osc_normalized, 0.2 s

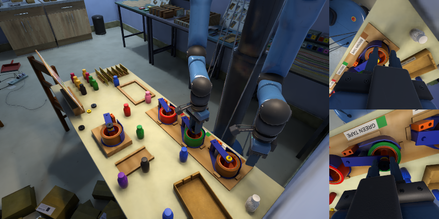R 364 90 80, 0 0 -100, 14 99 0, 29. L 347 345 123, 0 0 -100, 87 50 0, 29. Base. Camera 828 456 694, -47 -59 -66, -78 62 0

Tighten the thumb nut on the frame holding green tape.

[0.000, 0.000, 0.000, 0.000, -0.002, -0.612, 0.99, 0.000, 0.000, 0.000, 0.000, 0.000, 0.000, 0.37, 0.000, 0.000, 0.000]
